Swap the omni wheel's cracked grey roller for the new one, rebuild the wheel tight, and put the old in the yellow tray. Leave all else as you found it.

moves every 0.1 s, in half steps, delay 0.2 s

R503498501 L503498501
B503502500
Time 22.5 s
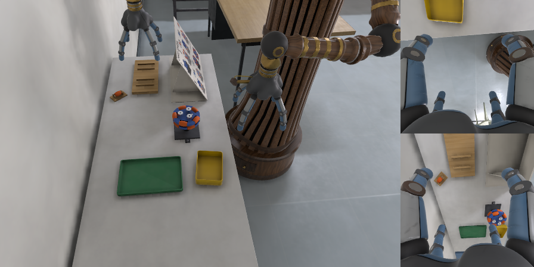C548 R437672533500600500572500431196t500390679i609500679m500609679r391500679e476610631 L560683441500600500428500569196t500610679i610500679m500390679r390500679e661620466

B511508500
B520516500
B528523500
B534527500
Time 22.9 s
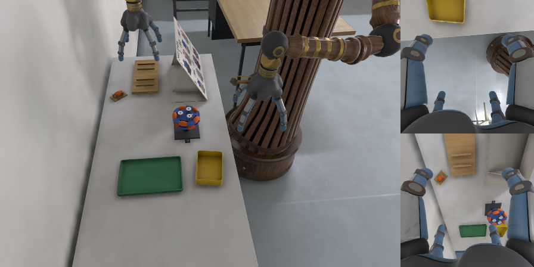C548 R436672529500600499572499431196t500390679i609500679m500609679r391500679e475610624 L559682436500600499428501569196t500610679i610500679m500390679r390500679e660620460

B536528500
B533527500
B528523500
B520516500
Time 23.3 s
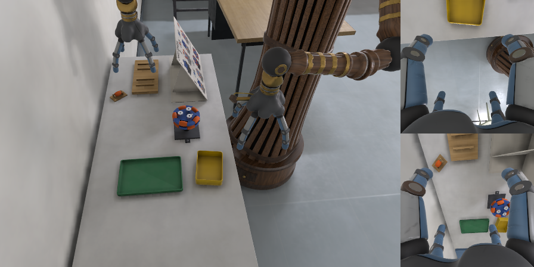C548 R435673507500600501572500431196t500390679i609500679m500609679r391500679e474610605 L557684414500600501428500569196t500610679i610500679m500390679r390500679e659620441

B510508500
hold
hold
hold
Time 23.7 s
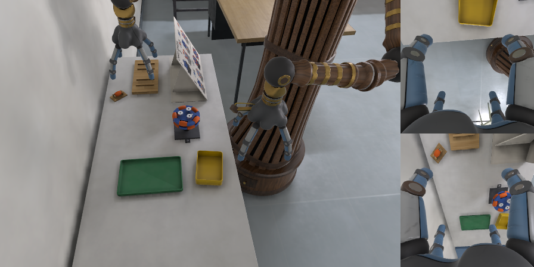C548 R435672501500600500572500431196t500390679i609500679m500609679r391500679e473611599 L557683408500600500428500569196t500610679i610500679m500390679r390500679e659621434

hold
hold
hold
hold
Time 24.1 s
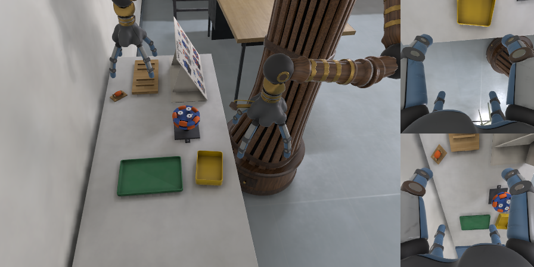C548 R434672501500600500572500431196t500390679i609500679m500609679r391500679e473610598 L557683409500600500428500569196t500610679i610500679m500390679r390500679e658620434

hold
hold
hold
R501504502 L501504502
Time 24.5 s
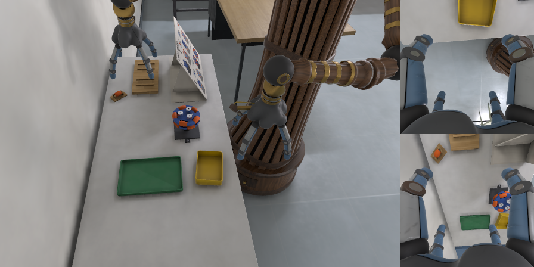C548 R434672501500600500572500431196t500390679i609500679m500609679r391500679e473610598 L557683409500600500428500569196t500610679i610500679m500390679r390500679e658620434

R502518499e498516490 L502518499e492516496
R502534499e497534492 L502536499e492534496
R503544501e499542492 L503546501e493544498
R501546502e500540494 L503546501e494542500
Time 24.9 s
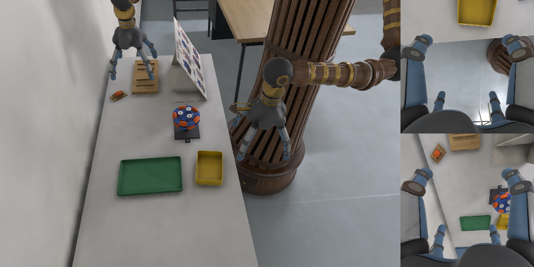C548 R434677501500600500572500431196t500390679i609500679m500609679r391500679e473615598 L557688409500600500428500569196t500610679i610500679m500390679r390500679e658625434

R503544501e500540494 L503544501e494540500
R503532503e497536492 L503534503e494536496
R503516501e495526493 L501516504e495526493
hold
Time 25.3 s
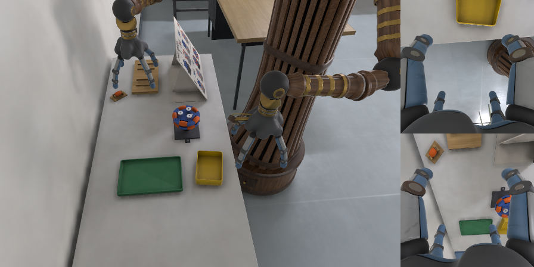C548 R434687501500600500572500431196t500390679i609500679m500609679r391500679e474624598 L557697409500600500428500569196t500610679i610500679m500390679r390500679e658634434

hold
L503500501
hold
hold
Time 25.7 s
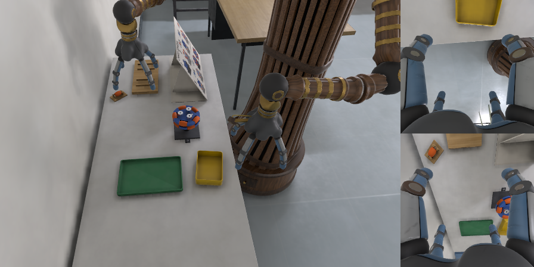C548 R434687501500600500572500431196t500390679i609500679m500609679r391500679e473625598 L557698409500600500428500569196t500610679i610500679m500390679r390500679e658635434

R508500499500512500500t500501500i499500500m500499500r501500500
R515502494500530500500t500512503i482500505m500482505r518500505
R522504490500546500500t500502500i498500500m500498500r502500500
R527506488500556500500t500503499i498500499m500498499r502500499
